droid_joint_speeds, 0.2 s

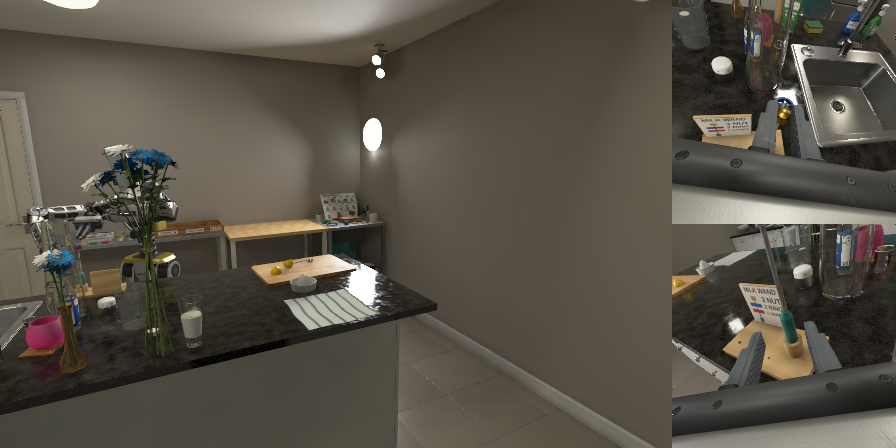R joints 95 31 -124 92 -120 -20 29, 526 30 123, 33 91 -24, 94 -34 0, 45. L joints 121 19 -111 113 -124 93 113, 517 89 270, 83 29 -47, 33 -94 0, 15. Torso joints 466. Base. Camera 1918 1492 608, -97 -15 -18, -15 99 -1

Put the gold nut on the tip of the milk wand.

[-0.33, -0.31, 0.07, -0.42, -0.07, -0.08, -0.04, 0.59, -0.03, -0.01, -0.02, 0.02, -0.04, 0.00, 0.05, 0.92, 0.020, 0.000, 0.000, 0.00]
